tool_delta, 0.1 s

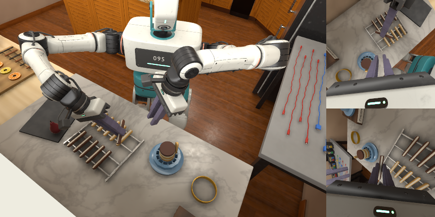R -129 601 374, 57 82 -3, -79 56 25, 14. L -9 528 386, -31 95 5, -42 -18 89, 17. Base. Camera 1618, 4 77 63, 100 -5 0

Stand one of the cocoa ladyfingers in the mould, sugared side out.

R486493498510499548496 L512514494496504468500 B500500500
